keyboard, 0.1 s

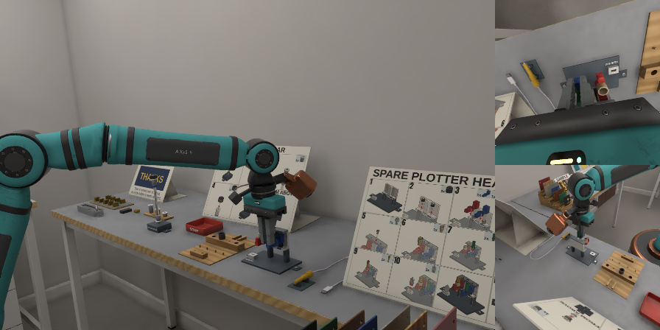R 22 402 1099, 2 100 2, -70 0 71, 11. Camera 491, -1 18 98, 100 8 0

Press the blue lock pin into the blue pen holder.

> x11
